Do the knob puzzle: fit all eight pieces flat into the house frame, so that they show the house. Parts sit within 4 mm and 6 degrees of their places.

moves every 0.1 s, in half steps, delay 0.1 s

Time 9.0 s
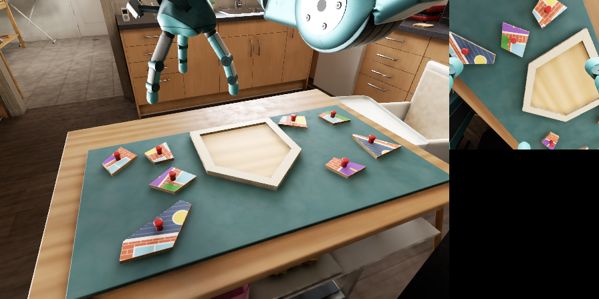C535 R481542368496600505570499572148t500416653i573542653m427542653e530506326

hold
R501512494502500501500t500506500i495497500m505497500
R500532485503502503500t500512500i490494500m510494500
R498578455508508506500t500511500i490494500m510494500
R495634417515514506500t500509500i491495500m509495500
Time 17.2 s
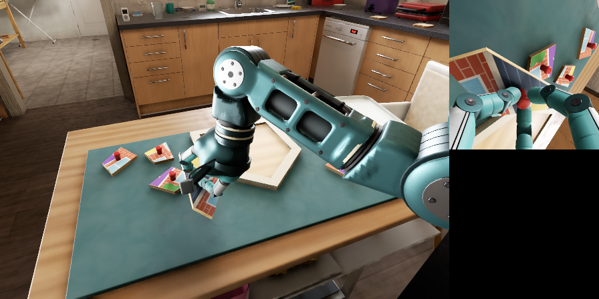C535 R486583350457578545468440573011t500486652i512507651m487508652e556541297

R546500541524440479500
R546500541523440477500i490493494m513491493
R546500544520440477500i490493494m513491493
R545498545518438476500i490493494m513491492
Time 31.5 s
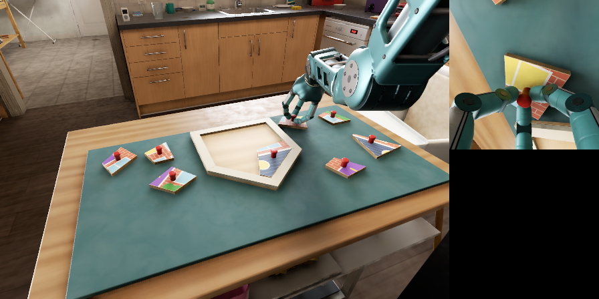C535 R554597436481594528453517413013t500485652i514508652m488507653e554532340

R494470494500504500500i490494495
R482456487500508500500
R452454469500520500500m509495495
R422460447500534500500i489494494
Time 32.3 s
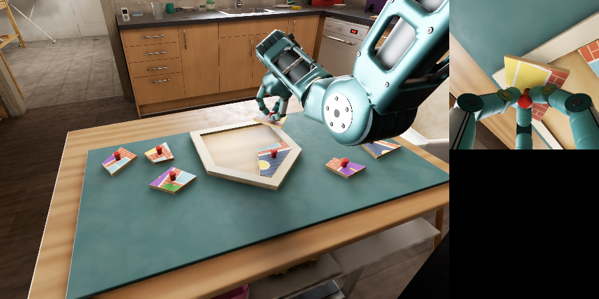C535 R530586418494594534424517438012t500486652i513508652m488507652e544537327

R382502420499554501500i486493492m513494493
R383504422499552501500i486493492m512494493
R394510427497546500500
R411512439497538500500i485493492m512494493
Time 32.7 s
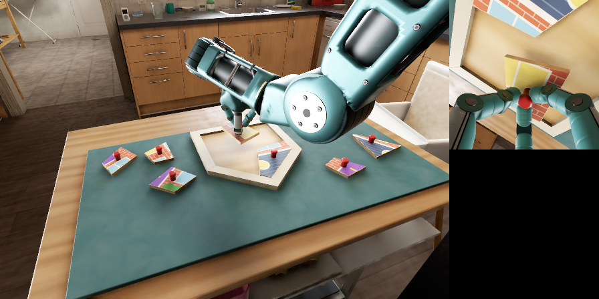C535 R505586401507594535405517472011t500486652i513508652m489507652e531535326

R441510460497526500500i485493492m512494493
R470506479496514501500i485493492m512495493
R490502493i485493492m512495493
R497500497i485493492m512495493
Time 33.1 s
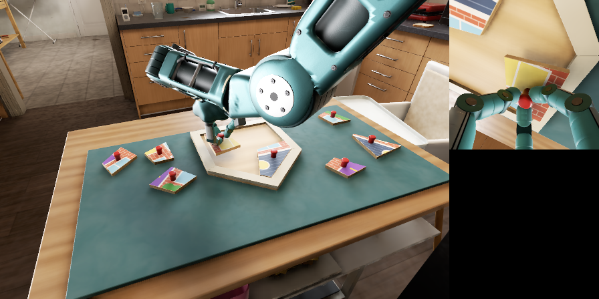C535 R495588393513594532402517489011t500486652i513508652m489507652e520530329

Ri485493492m512495494
Ri485494492m512495494
Ri485494492m512495494
R500504503497504497500i485494492m512495494
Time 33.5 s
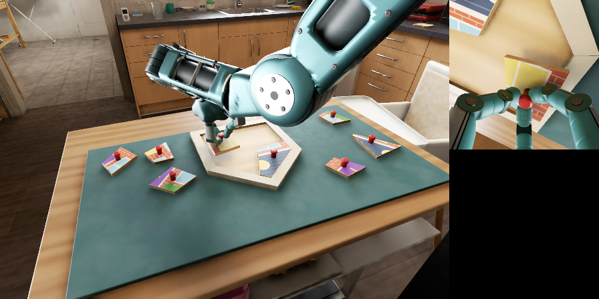C535 R495588393512594531402516489012t500486652i513508652m488507652e519529329

R501508504493508496500i485494492m512495494
R501514504492508494500i485494492m512495494
R500518503494506494500i485494492m512496494
R500518500i485494492m512496494
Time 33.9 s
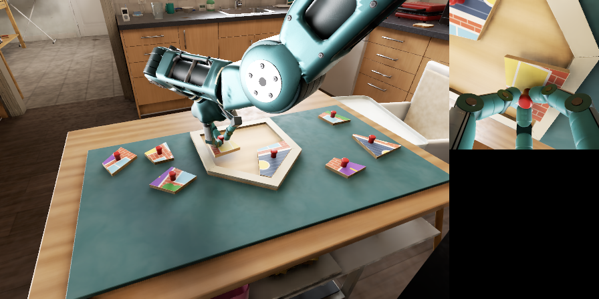C535 R495590394517595526402520492012t500486652i513508652m488507652e516526333

R500516500i484494492m512496494
R500516500i484494492m512496494
R501514499i484494492m512496494
R500510500i484495492m512496494
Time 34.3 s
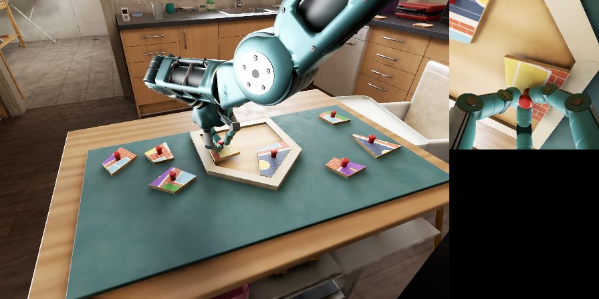C535 R495594394518595526402520493012t500486652i513508652m488507652e514525335

R497508500t500509496i488496494m509497496
R497506500t500503499i496499499m503499499
R497504500t500499500i501500500m499500500
Rt500499500m499501500
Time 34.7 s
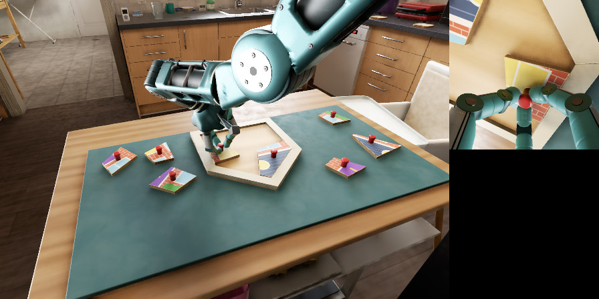C535 R495596394518595526402520493013t500486653i514508653m488507652e514524335

R500502500t500499499i501501499m498501499
R500502500t500498500i502501500
Rt500498500i503502500m498501500
Rt500498499m498501500
R500496500t500498499i504502500m498501500
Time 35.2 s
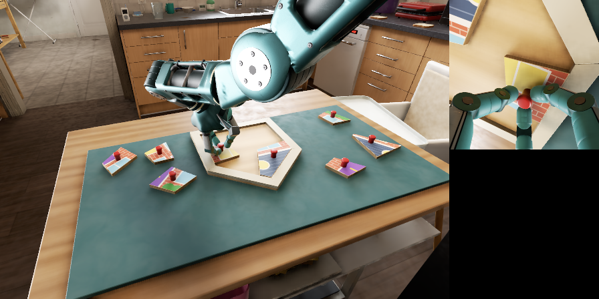C535 R494596394518595526402520493018t500483653i515509652m486508652e513524335

R500488500t500497500i505503501m498501500
R503476500t500495501m496502501
R507466499501500501500m496502501
R525468494503502508500i501500500
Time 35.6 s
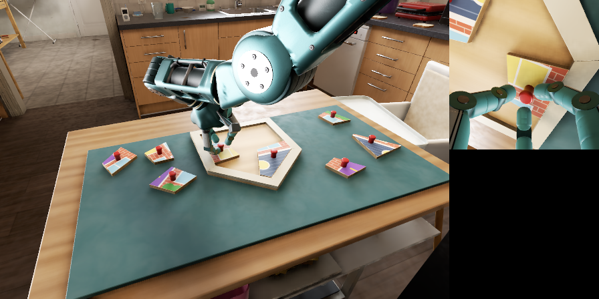C535 R495593394518595526402520493025t500479652i520511652m483510652e514525335

R554478489506502514500t500499500
R586490482507502521500
R610496475508504525500
R626498471506506525500
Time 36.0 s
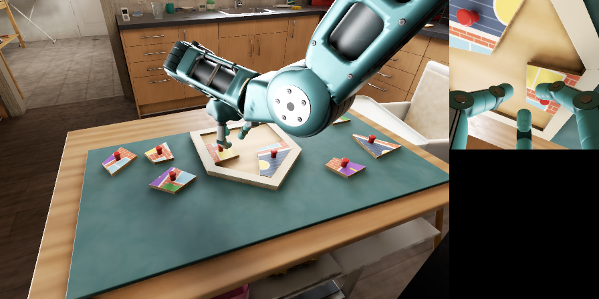C535 R505588392508595529401510495030t500477653i521512652m480511652e528534326

R633498470500508523500
R634498471493508518500
R633500472489508517500
R634500474482508518500
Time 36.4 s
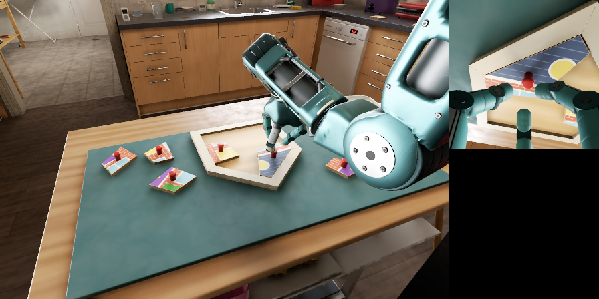C535 R534588385492596529400492500030t500477653i521512652m480511652e548541309

R636500475474508520500
R626502477470506524500
R610504481467502527500
R578502488476502521500
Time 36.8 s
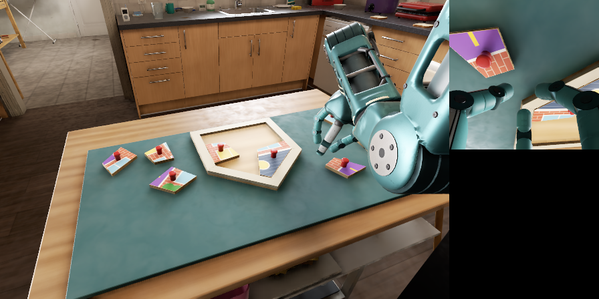C535 R562588378477596512403476508030t500477653i521512652m480511652e553541308

R542502495486502511500
R514500497493500504500
hold
R499500499
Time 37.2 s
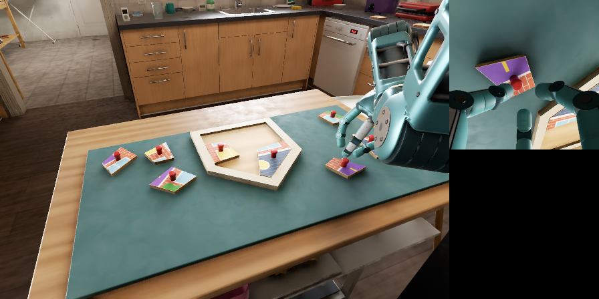C535 R573588376465594500407466512030t500477653i521512652m480511652e557540316

hold
hold
R501500501
hold
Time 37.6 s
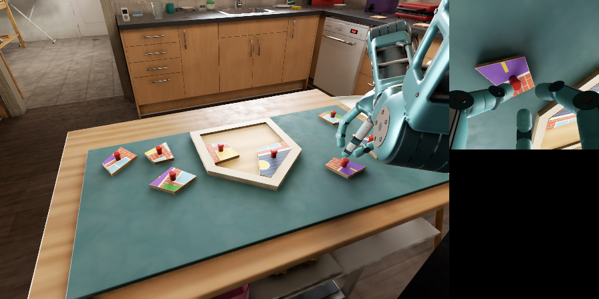C535 R573588376466594500407466512030t500477653i521512652m480511652e557540316

R501500501
hold
hold
R500508500
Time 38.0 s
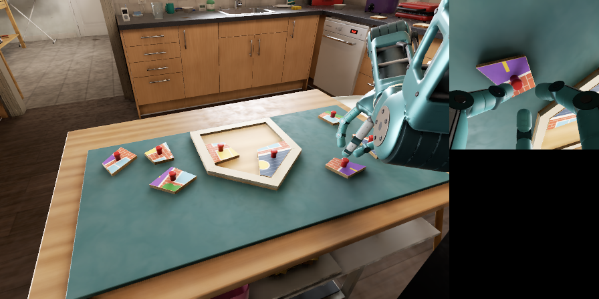C535 R573589376466594500407466512030t500477653i521512652m480511652e557540316

R499516499
R499522499
R497528500t500503500i498499500m502499500
R499528499t500505500i496498500m504498500
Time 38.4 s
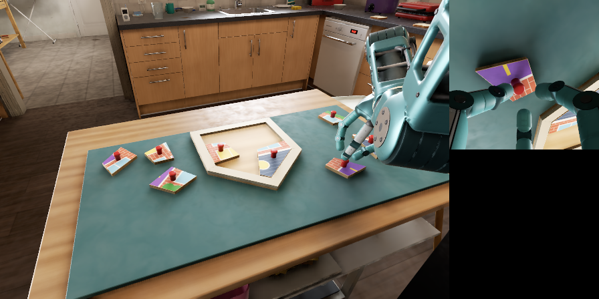C535 R573592376466594500407466512030t500477653i521512652m480511652e557540316

R499524499t500505500m504497500
R500516500500500500500t500505500i496498500m504497500
R500510500t500505500i496498500m505497500
Rt500505500i496498500m505497500
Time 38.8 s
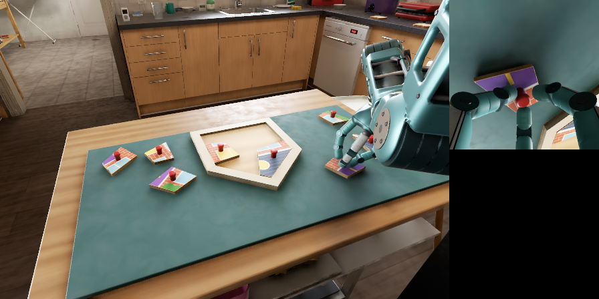C535 R573597376466594500407466512020t500482653i517510652m484509653e557540315

Rt500499500i496497500m501500500
Rt500499500i496497500
Rt500503499i498499499m505497498
R500496500t500508497i493496496m510494495
R499488501t500512495i488493493m515491492
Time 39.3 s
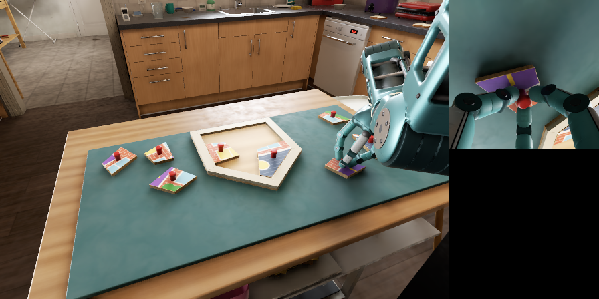C535 R573597376466594500407466512014t500485653i513508653m486508653e557540315

R496472504501504499500t500509496i491495495m511493494
R491458508507512499500
R479454518516528499500
R463460531523546500500
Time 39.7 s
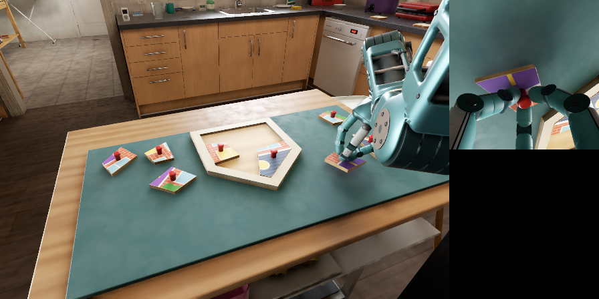C535 R572592377467594504407466515012t500486652i513507652m487507653e556540315

R450474541525560506500
R445490546525566511500
R445498552521566516500
R445500552514566520500i490494494m511493494
